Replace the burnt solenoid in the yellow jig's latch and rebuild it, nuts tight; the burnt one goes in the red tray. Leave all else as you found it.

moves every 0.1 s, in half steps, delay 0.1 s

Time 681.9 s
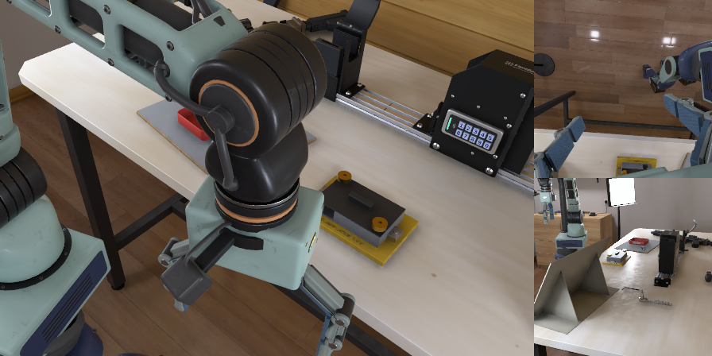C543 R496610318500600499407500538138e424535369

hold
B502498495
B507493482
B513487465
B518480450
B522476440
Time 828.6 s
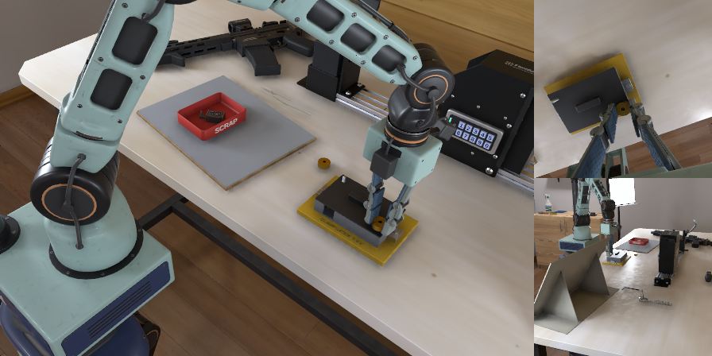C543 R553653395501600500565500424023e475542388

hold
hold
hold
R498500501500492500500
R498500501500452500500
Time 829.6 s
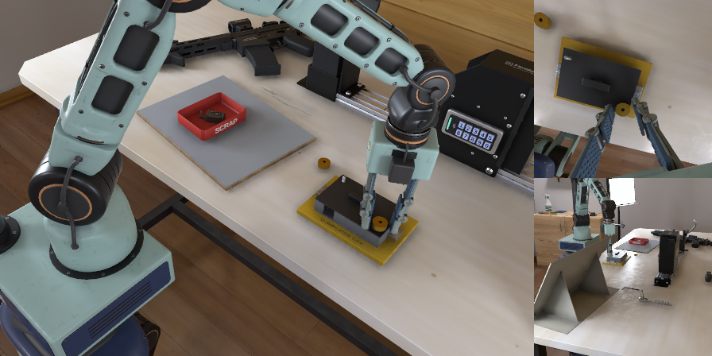C543 R553653395500600500600500502036e476543383

R500500500502388499500
R500500500500390500500e502504475
R500500500500390500500
R500500500502390499500
R500500500502388499500
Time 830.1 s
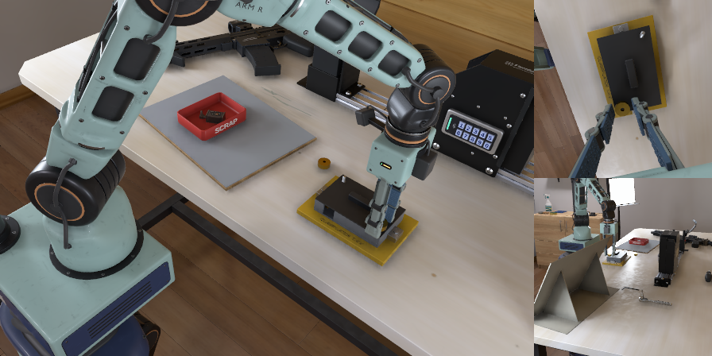C543 R553653395500600500547500588036e476544377

R500500500500388500500
R500500500500390500500e506506473
R500500500499390498500
R499500498499390498500
R500500500500388500500
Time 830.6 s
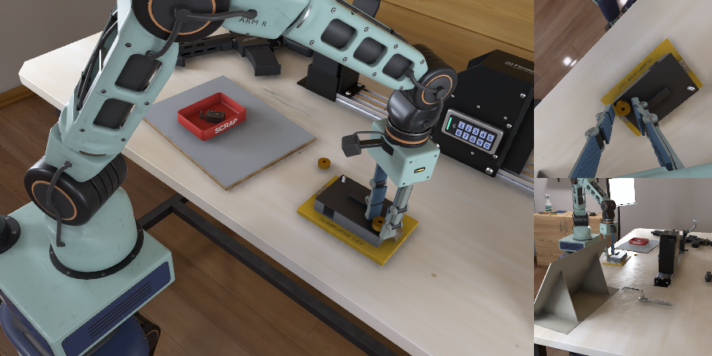C543 R553653395501600500446501584036e477545371

R500500500500390500500e507512466
R500500500502388499500
R500500500502388499500
R500500500500390500500
R500500500500388500500
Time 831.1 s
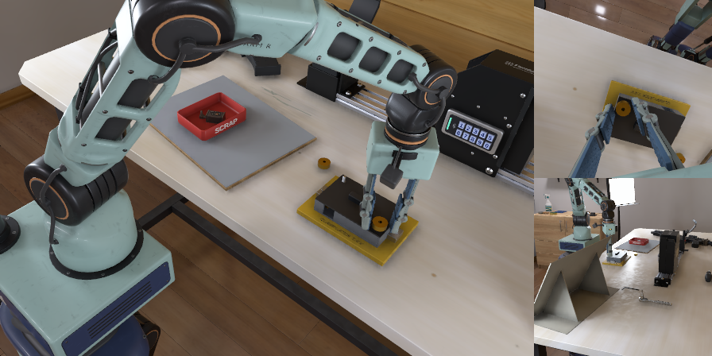C543 R553653395501600500400501495036e479548362

R500500500500388500500e510520461
R500500500502388499500
R500500500502390499500
R500500500499390498500
R500500500499398498500e512528462
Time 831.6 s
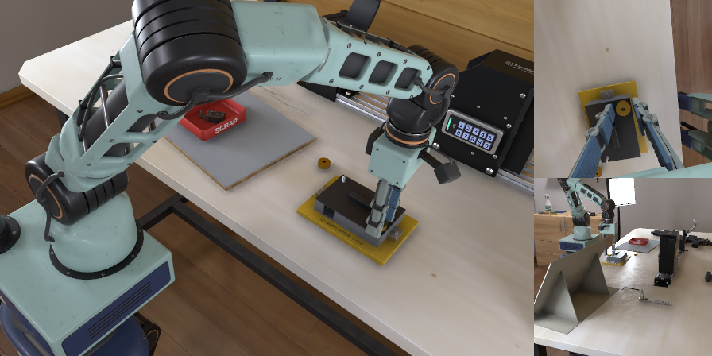C543 R553653395500600500447500415036e481553354

R500500500500436500500
R500500500500478500464
hold
hold
hold
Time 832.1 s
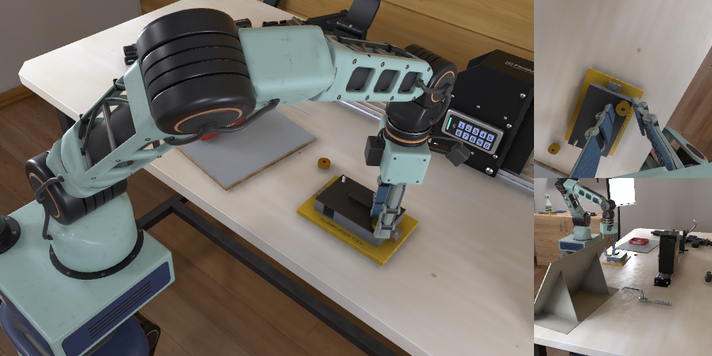C543 R553653395501600500494500400036e483557349

hold
hold
hold
hold
R500500500500508500500
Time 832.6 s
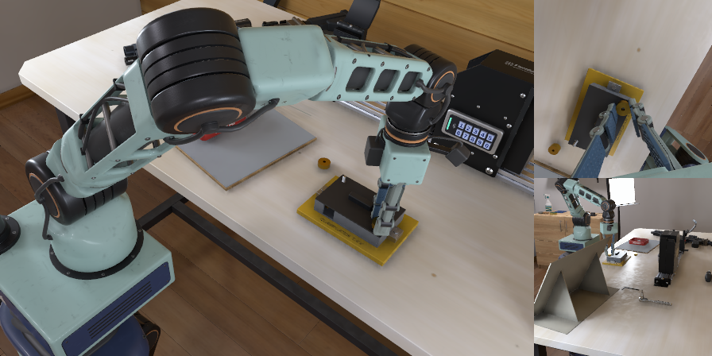C543 R553653395500600500494500400024e483557349

R500500500500546500500
R500502500501588502500
R500502500501608502500
R500502500500612500500
R500502500498612501500e491480534
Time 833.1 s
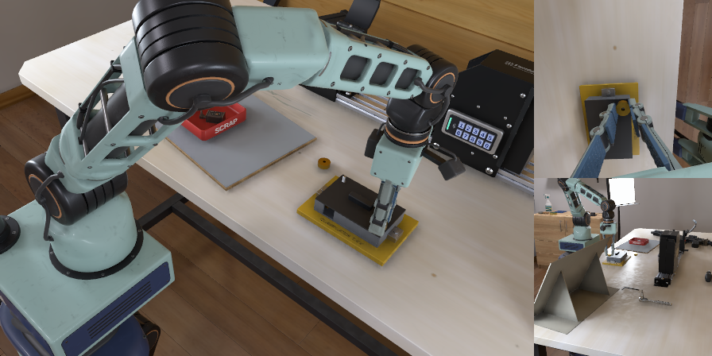C543 R553653395500600500433500425023e480551357

R500502500498610501500
R500502500499610503500
R501502502499610503500
R501502502499612503500
R501502502498612501500e497490528
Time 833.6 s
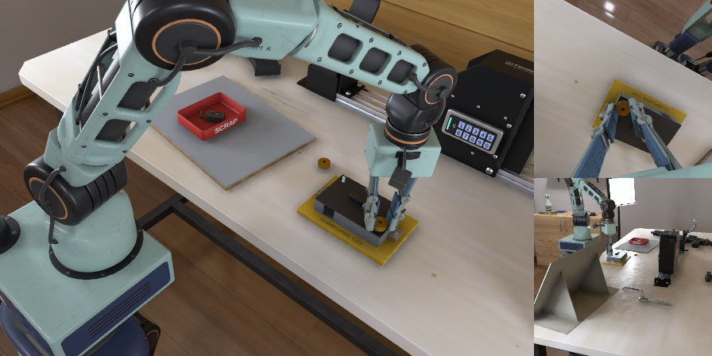C543 R552653395500600500402500521023e478546367

R501502502498612501500
R503502501501610502500
R503502501501610502500
R503502501501612502500
R503502501500612500500e498496520
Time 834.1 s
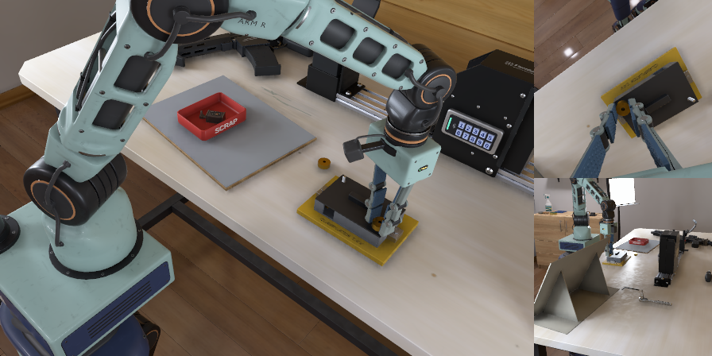C543 R552653395500600500470500595023e477544375

R503502501500612500500
R502504499500610500500
R502504499500610500500
R502504499501612502500
R502504499499612503500e501500517
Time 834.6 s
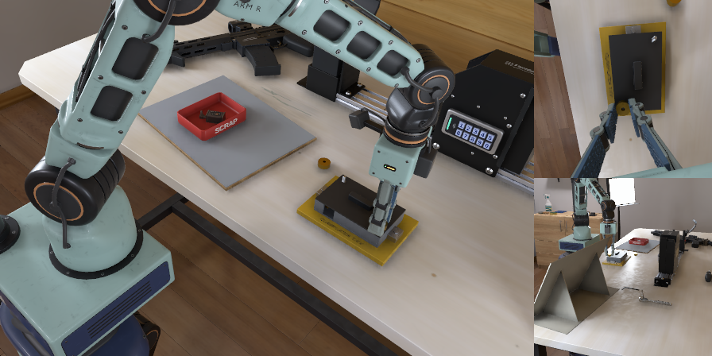C543 R552653395501600500569499573023e476543381

R502504499498612501500
R502504499498612501500
R502504499498610501500
R502504499498610501500e500500515
R502504499499612503500
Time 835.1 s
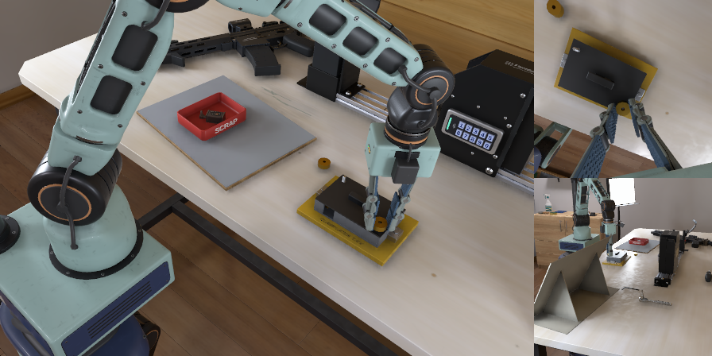C543 R552653395501600500597499476023e475543386

R502504499501604502500
R502504499500564500500
R502504499500522500500
hold
hold
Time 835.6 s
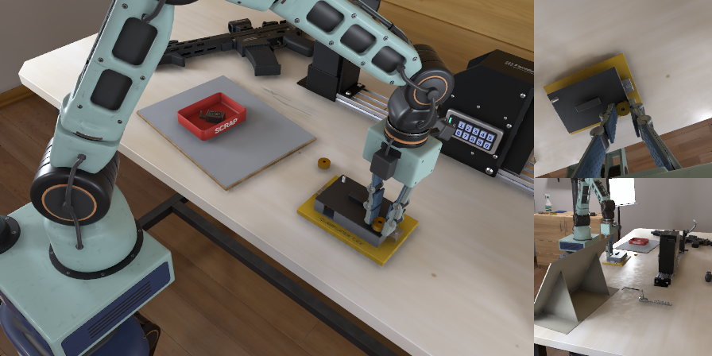C543 R553653395501600500565500424023e475543388

R502504499500498500512
hold
hold
hold
R498500501
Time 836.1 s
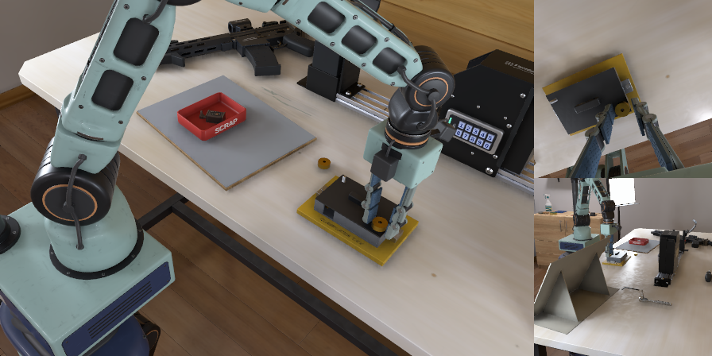C543 R553654395501600500566500425036e475543388

hold
R500500500500474500500
R500500500500430500500
R500500500500400500500
R500500500500390500500e503502477
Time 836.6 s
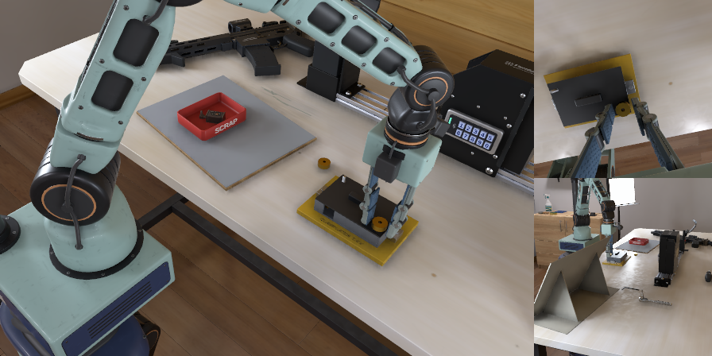C543 R553654395500600500588500452036e476543386

R500500500500390500500
R499500498500390500500
R500500500502388499500
R500500500502388499500
R500500500500390500500e502502475
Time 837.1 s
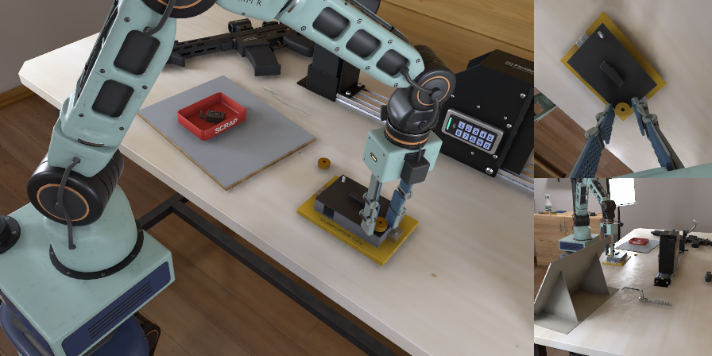C543 R553654395500600500585500553036e476543381

R500500500500390500500
R500500500502390499500
R500500500502388499500
R500500500499390498500
R500500500499390498500e503506472
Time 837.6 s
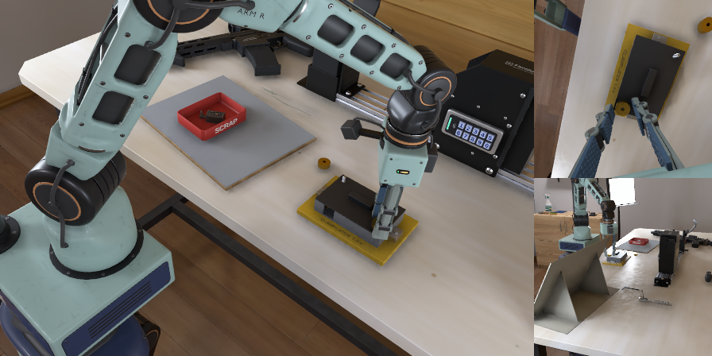C543 R553654395500600500496500600036e477544375

R500500500500388500500
R499500498500390500500
R501500502500390500500
R500498500500390500500e506512467
R500500500502390499500
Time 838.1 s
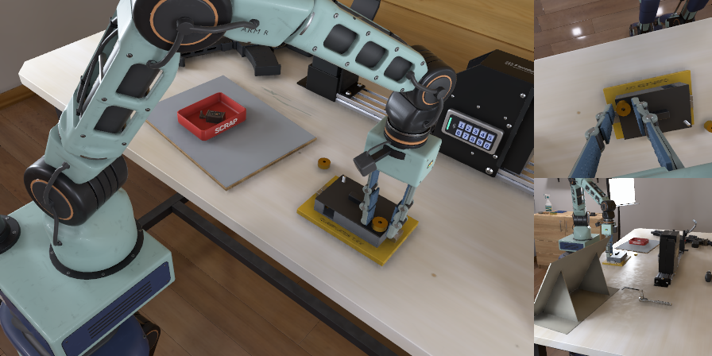C543 R553654395500600499411501545036e478547367

R499500498502390499500
R500500500500388500500
R500500500500390500500
R500500500500390500500e511520460
R500500500501388497500
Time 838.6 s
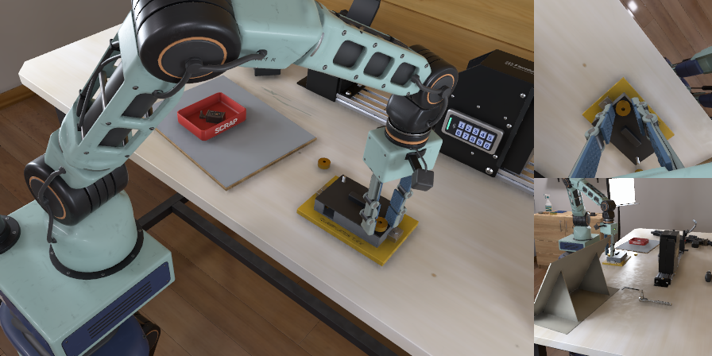C543 R553654395500600500411500454036e480550360

R502500499501390497500
R500500500500390500500
R500500500500414500500
R500502500500458500500
R498500501500490500464
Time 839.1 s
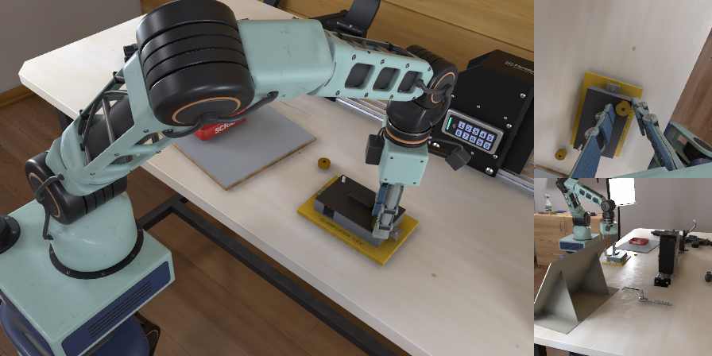C543 R553654395500600500489500401036e483556350

hold
hold
hold
hold
hold
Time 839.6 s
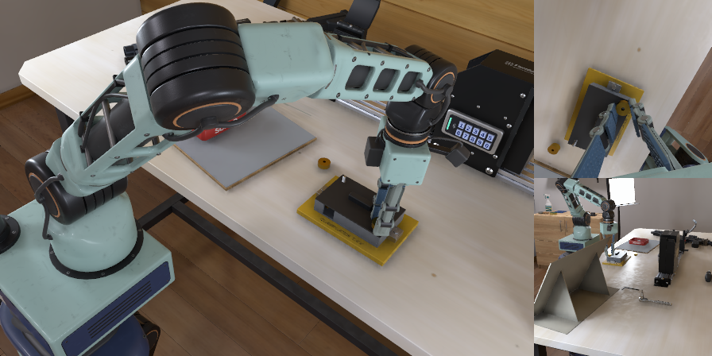C543 R553654395500600500494500400024e483556350

R500500500500524500500e499500503
R500502500500566500500
R500502500500594500500
R500502500500602500500
R500502500501604502500
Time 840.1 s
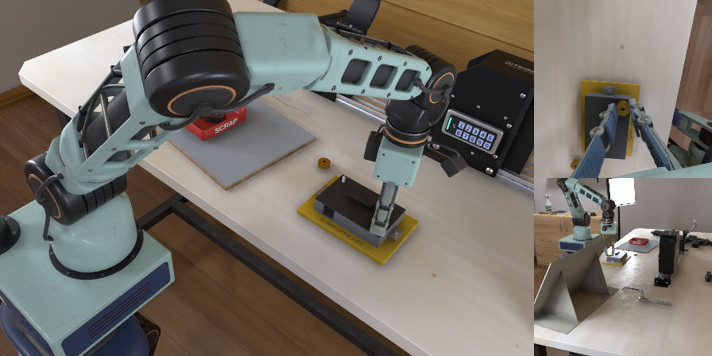C543 R553653395501600500453500411023e481553353

R500502500501604502500e494484531
R500502500499604503500
R500502500498604501500
R500502500498604501500
R500502500499604503500e498490527
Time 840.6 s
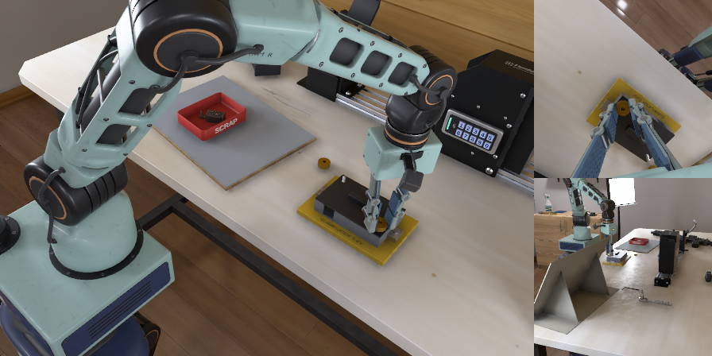C543 R552653395501600500400501500023e478547365

R500502500499604503500
R500502500499602503500
R501502502499604503500
R502502499501604502500
R502502499501602502500e499496518
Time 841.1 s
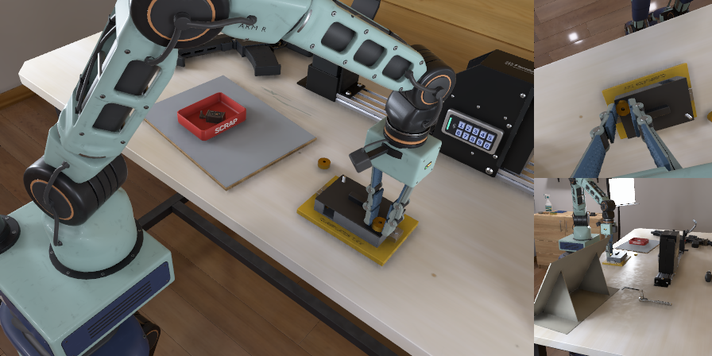C543 R552653395501600500437501578023e477545371

R502502499501604502500
R502502499501604502500
R502502499498604501500
R502502499498604501500
R502504499500604500500e500498515
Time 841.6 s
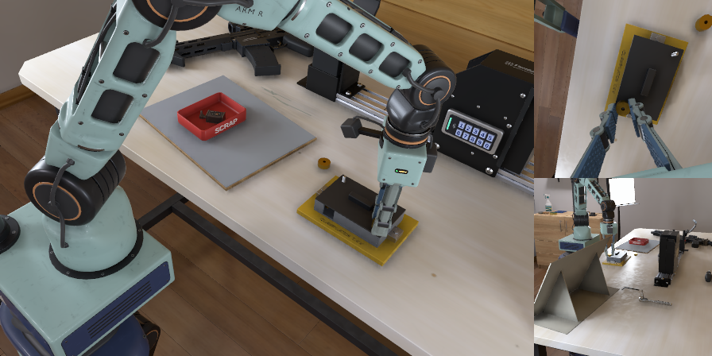C543 R552653395500600500539500592023e476543379

R502504499500596500500
R500504500500582500500
R500504500500570500500
R501502502500566500500
R501502502500566500500
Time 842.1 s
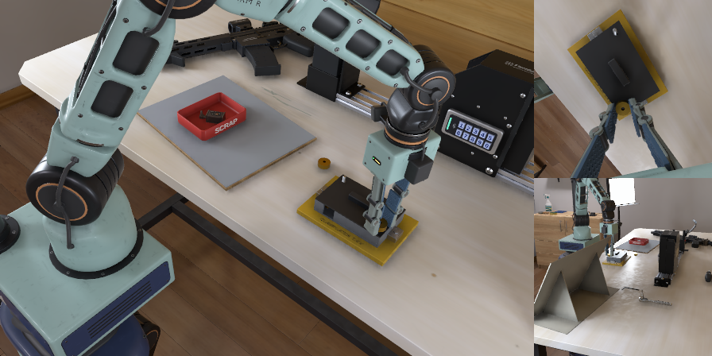C543 R553654395500600500592499539026e476543383

R501502502500564500500
R501502502500564500500
R502500499500562500500e500502504
R502500499500546500500
R502500499500526500500
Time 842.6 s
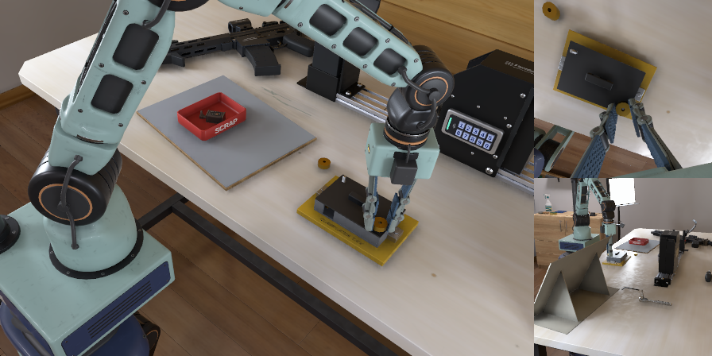C543 R552654395500600500599500488024e476543385

hold
hold
R502500499500504500516
hold
hold
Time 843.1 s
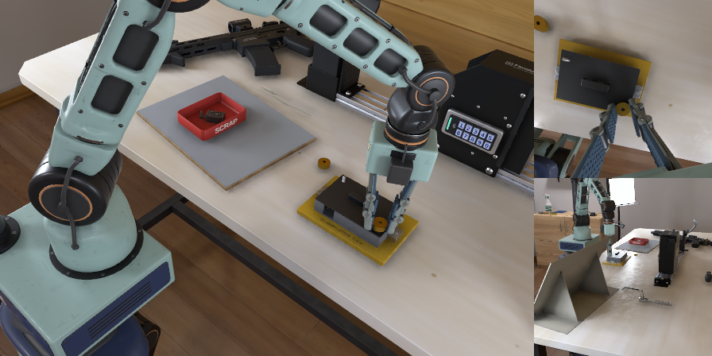C543 R553654395500600500597500477029e476543385

hold
hold
R498494501
R498486501500500500505
R501472502
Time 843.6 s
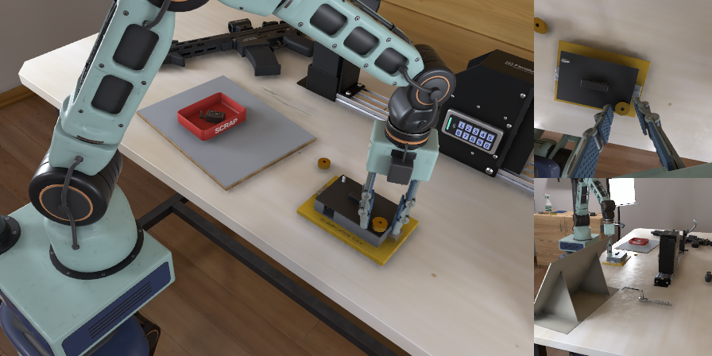C543 R553652395500600500597500476042e475542385

R499462503500494500500
R498462510500474500500
R493466520500452500500
R488480538500424500500
R483492551500404500500
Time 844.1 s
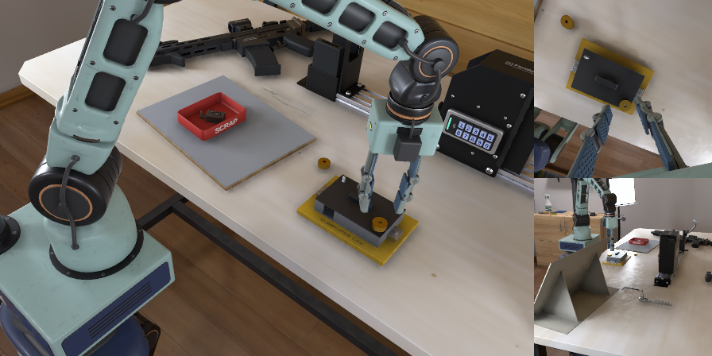C543 R551643400501600500599499512046e471540385

R476498567500394500500
R473500579500390500500e497498503
R471500584500390500500e502500504
R471502584500392500500e505502507
R471506586500392500500
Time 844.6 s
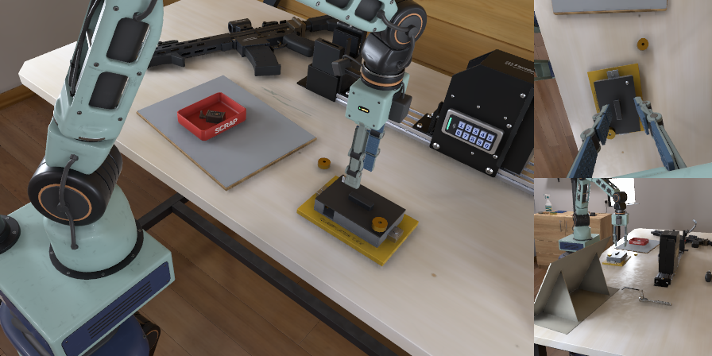C543 R545643419501600499550500587046e470540387

R473510585503392501500
R472524583503392501500
R473538579502392499500
R477546568502394499500e539522505
R481546554500400500500e544524501
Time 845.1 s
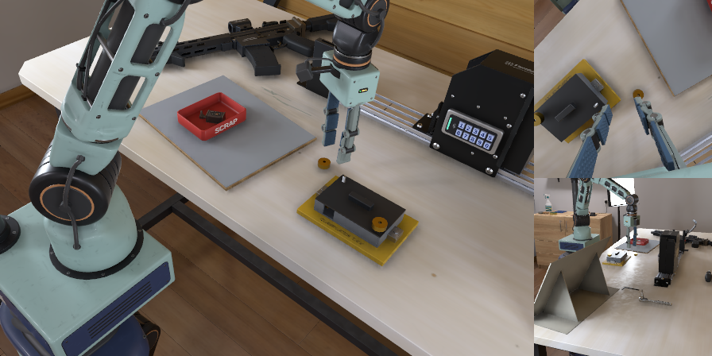C543 R538650441500600500452500588046e475543390

R489538535500422500500
R492530523502450499500
R496520510502474499500
R499512503
hold
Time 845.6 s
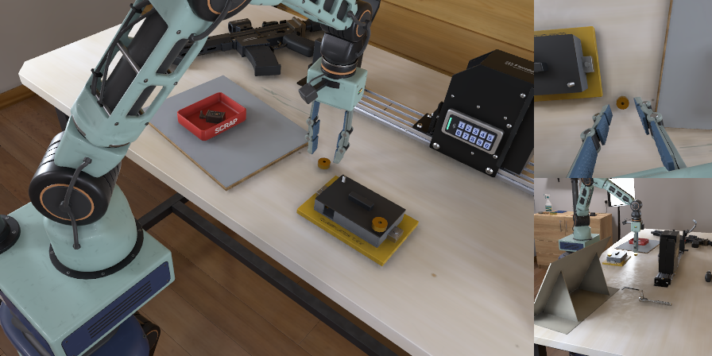C543 R535659449501600500414501551046e484548391

R499502498
hold
hold
R500504500
R502510499
